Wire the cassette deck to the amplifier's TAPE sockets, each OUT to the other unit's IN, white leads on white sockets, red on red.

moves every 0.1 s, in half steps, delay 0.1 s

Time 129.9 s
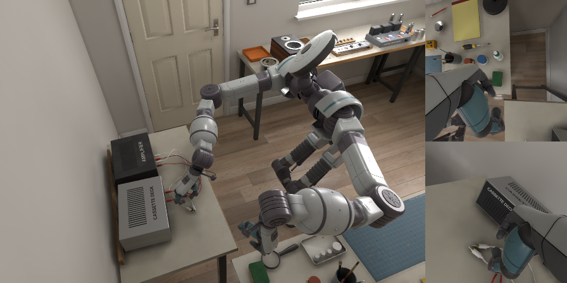C544 R453803457499600500415499448011t524536633i526581635m508554593e486739587 L519735373448571548443430543016t524467633i525416635m508446593e634718389

R486500503497486501500
R485502505499488502500
R490500502499492502500
R497500501
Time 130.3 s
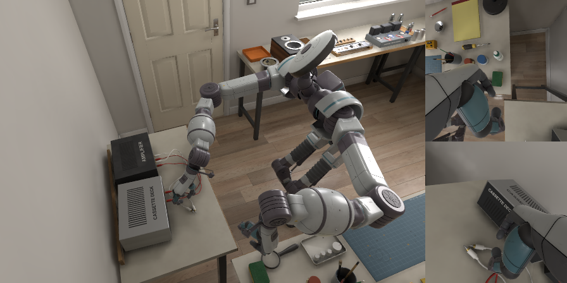C544 R450804458498600499420498440011t524536633i526581635m508554593e486739589 L519735373448571548443430543016t524467633i525416635m508446593e634718389

hold
hold
R503512493500492500500
R506522485500484500500
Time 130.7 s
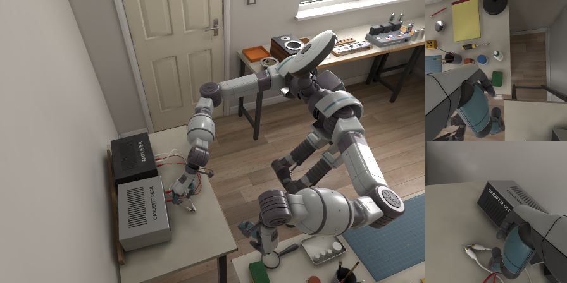C544 R450804458498600498421497439011t524536633i526581635m508554593e486739590 L519735373448571548443430543016t524467633i525416635m508446593e634718389

R508534480500478500500
R507534479498474499500e504514491
R506538481498476499500e504514491
R507534483498480499500
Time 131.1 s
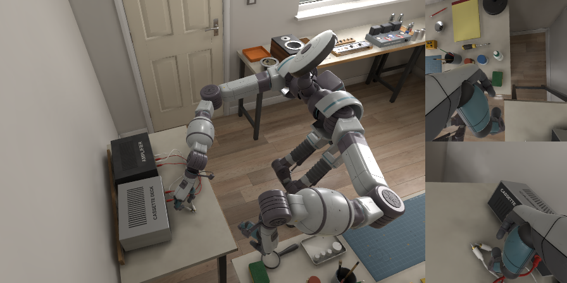C544 R451810454498600498432497427011t524536633i526581635m508554593e487742588 L519735373448571547443430543016t524467633i525416635m508446593e634718389

R507532488500486500500
R503526493500492500500
R502526496
R500526500
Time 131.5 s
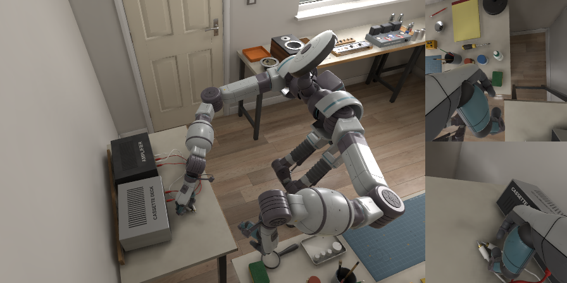C544 R452816452498600498438498421011t524536633i526581635m508554593e487745586 L519735373448571547443430543016t524467633i525416635m508446593e634718389

R500516500
hold
Rt500499501
hold
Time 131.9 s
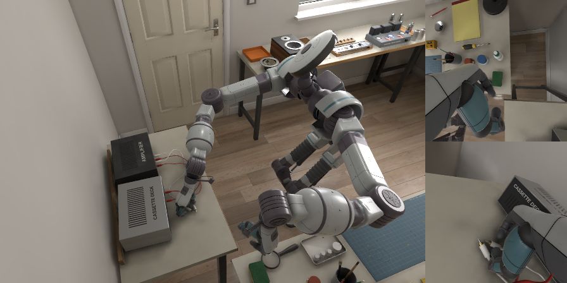C544 R452819452499600498438497421011t524536633i526581635m508554593e488747586 L519735373448571547443430543016t524467633i525416635m508446593e634718389

hold
Rt500503501i500497501
Rt500504501i500496501
Rt500504500i500496500
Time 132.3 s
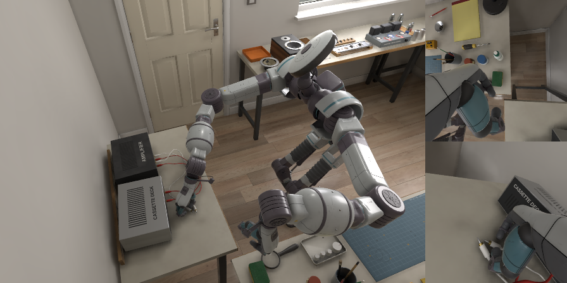C544 R452818452499600498438497421009t524537633i526579635m508554593e488747586 L519735373448571547443430543016t524467633i525416635m508446593e634718389

R500506500i501495500
Rt500502500i501495500
Rt500502500
Rt500503500i500496501
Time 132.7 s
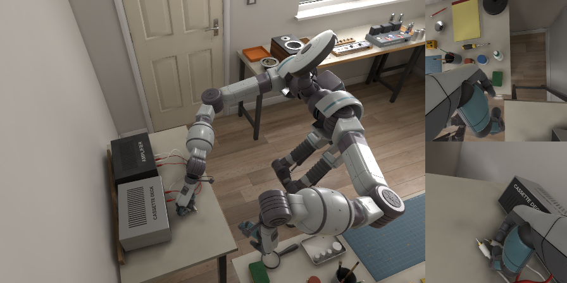C544 R452819451499600498438497421003t524540633i527573635m508554593e488747586 L519735373448571547443430543016t524467633i525416635m508446593e634718389

Rt500504500i500496501
Rt500504500i500496500
Rt501503498i501497498m500500499
R499506502t502513494i502488494m500500496
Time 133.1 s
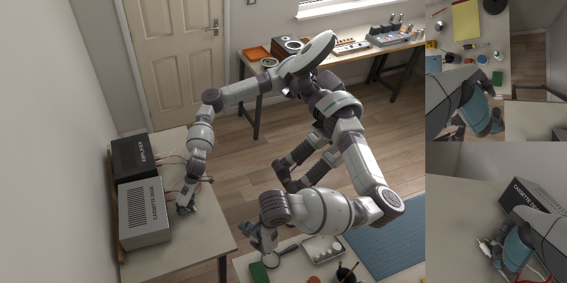C544 R452818451499600498438497422000t524543634i527570635m508554593e488747586 L519735373448571547443430543016t524467633i525416635m508446593e634718389

Rt503520489i504481489
Rt503522488i504480488m500500496
Rm500500496
Ri504480487m500500496
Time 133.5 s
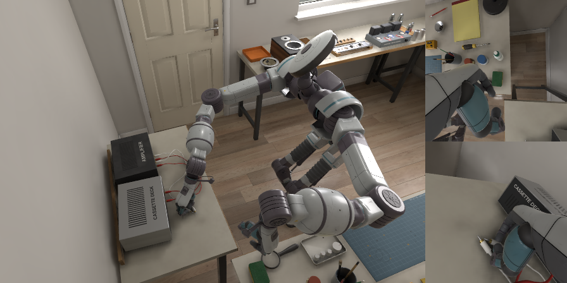C544 R452819451498600498438497422000t524545632i528569635m509555588e488747586 L519735373448571547443430543016t524467633i525416635m508446593e634718389

Ri504479487m500500496
Rm500500496
hold
R499500502t504521489m500500496
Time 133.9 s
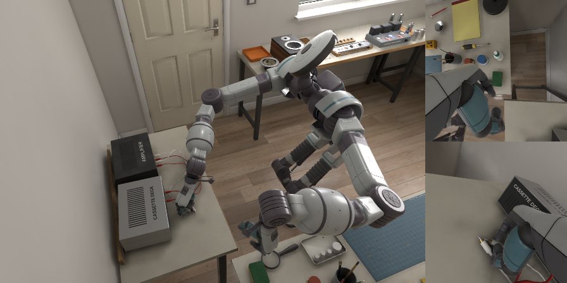C544 R452819451498600498438497422000t524545632i528569635m509555583e488747586 L519735373448571547443430543016t524467633i525416635m508446593e634718389

R499492502
R499484502
R500476500500502500500m500501498
R500478500499508497500
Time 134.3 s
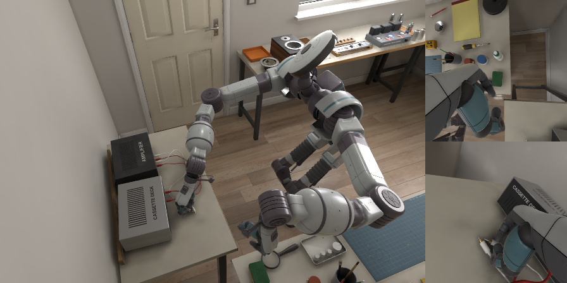C544 R452817452498600498438497422000t523545632i528569635m509555580e488746586 L519735373448571548443430543016t524467633i525416635m508446593e634719389

R500482500499516493500e499488497
R499488502499524491500
R497486501500532489500
R498486504500538489500
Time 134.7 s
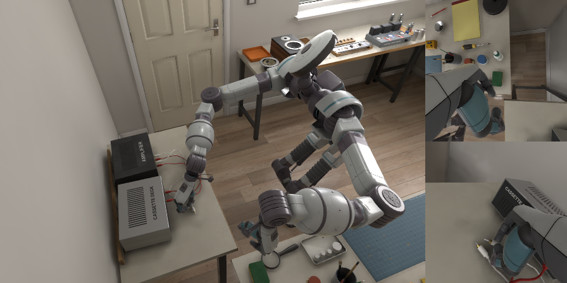C544 R452813452503600497429500430000t523545632i528569635m509556578e487744586 L519735373448571548443430543016t524467633i525416635m508446593e634718389

R498482504498540488500
R501482503498540488500e502492486
R499482502499540487500e502490484
R499482502499538487500e503492482
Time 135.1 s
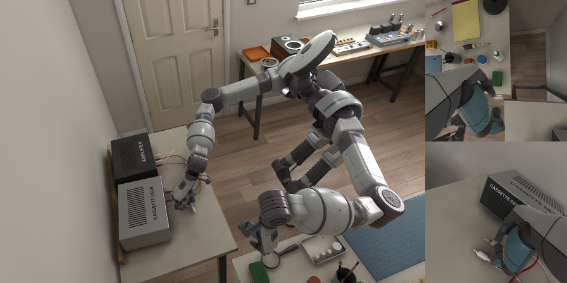C544 R452810452510599493412506452000t523545632i528569635m509556578e488744584 L519735373448571547443430543016t524467633i525416635m508446593e634718389

R498484504499538487500e503496482
R500482504500540489500
R500482504501540487500
R501482503499540487500
